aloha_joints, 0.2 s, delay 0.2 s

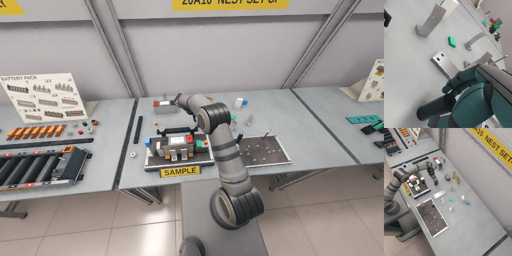R joints -14 50 7 73 -41 75 126, 548 50 57, 0 0 -100, 0 -100 0, 38, tips 12 14 104, 18 65 105, 4 65 105. Torso joints 575. Base. Head -6 53. Camera 14 152 689, 60 -6 -80, -10 -100 0
[-0.241, 0.881, 0.116, 1.276, -0.724, 1.315, 2.207, 0.47, 0.012, 0.014, 0.104, 0.018, 0.065, 0.105, 0.004, 0.065, 0.105, 0.575, 0.000, 0.000, 0.000, -0.099, 0.920]

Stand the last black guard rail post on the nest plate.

[-0.241, 0.882, 0.116, 1.279, -0.725, 1.311, 2.210, 0.34, 0.013, 0.021, 0.105, 0.018, 0.060, 0.106, 0.003, 0.060, 0.105, 0.575, 0.000, 0.000, 0.000, -0.098, 0.920]
